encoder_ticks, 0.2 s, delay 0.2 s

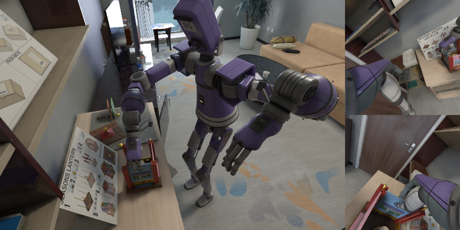R joints 91 5 -88 69 77 -48 1, 520 163 179, 3 4 -100, 45 89 4, 3, tips 14 40 124, 22 57 125, 4 59 126, -10 40 66. L joints 86 107 -39 103 103 -86 2, 300 500 462, 0 0 -100, -100 0 0, 96, tips 15 12 123, 21 -106 124, 4 -106 125, -13 -107 122. Torso joints 518. Base. Camera 626 695 893, -37 -68 -63, -86 51 -4
3080,2103,1051,2833,2928,1506,2063,3,14,40,124,22,57,125,4,59,126,-10,40,66,3029,3270,1603,3221,3222,1072,2068,96,15,12,123,21,-106,124,4,-106,125,-13,-107,122,518,0,0,2048

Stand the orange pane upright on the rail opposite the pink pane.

3081,2103,1051,2833,2928,1506,2064,13,14,33,124,23,61,125,5,61,126,-10,40,66,3029,3270,1603,3221,3222,1072,2068,96,15,12,123,21,-106,124,4,-106,125,-13,-107,122,518,0,0,2048
